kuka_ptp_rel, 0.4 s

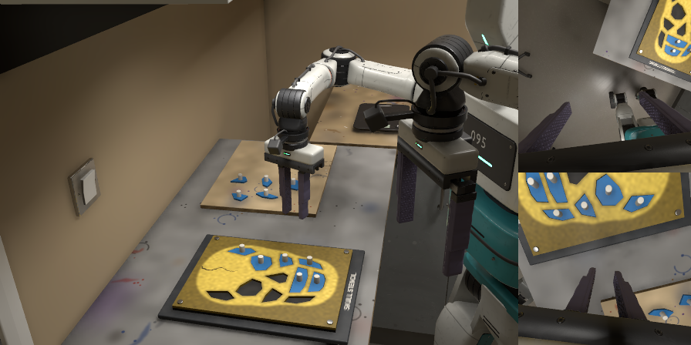R joints 97 56 -92 111 95 -92 17, 429 -251 71, 1 1 -100, 62 -78 0, 34. L joints 152 45 -122 103 133 -98 49, 374 234 289, 0 0 -100, 0 -100 0, 128. Torso joints 370. Base. Camera 754 873 779, -19 -87 -46, -97 24 -6

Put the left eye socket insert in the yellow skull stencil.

R: PTP_REL {A1 -1.18, A2 17.78, A3 1.93, A4 2.44, A5 -1.56, A6 -2.12, A7 -21.15}
